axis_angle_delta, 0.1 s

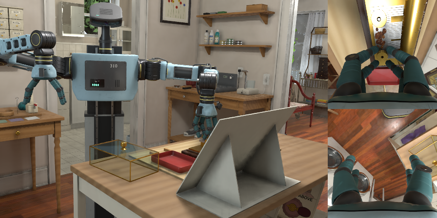R 447 -235 241, 0 0 -100, 7 100 0, 112, tips 19 -66 131, 19 66 131, -19 66 131, -19 -66 131. L 475 388 102, 0 0 -100, 88 47 0, 15, tips 19 16 131, 19 -15 131, -19 -15 131, -19 15 131. Base. Camera 1703 -63 435, -96 21 -18, 21 98 3

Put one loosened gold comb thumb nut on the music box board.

right position: 0.0 0.0 0.0
left position: 0.0 0.1 0.0; rotation: 0.00 0.00 -1.00 36.0; gripper: 1.5; index: 0.0 0.0 0.0; middle: 0.0 0.0 0.0; ring: 0.0 0.0 0.0
base: 0.0 0.0 0.0
